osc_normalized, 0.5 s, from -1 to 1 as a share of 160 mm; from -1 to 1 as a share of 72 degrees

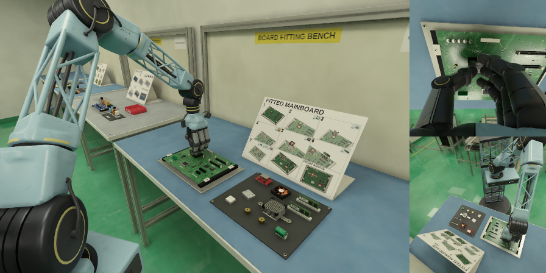R 756 -32 55, -2 -3 -100, -54 -84 4, 5, tips 0 -13 175, 30 8 177, 0 15 179, -30 8 177. Base. Camera -105 -378 527, 86 30 -41, 31 -95 -5

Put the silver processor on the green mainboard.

[-0.002, 0.000, -0.043, 0.000, 0.000, 0.000, 1.00, 0.000, 0.000, 0.000, 0.000, 0.000, 0.000, 0.000, 0.000, 0.000, 0.000, 0.000, 0.000, 0.000, 0.000, 0.000]
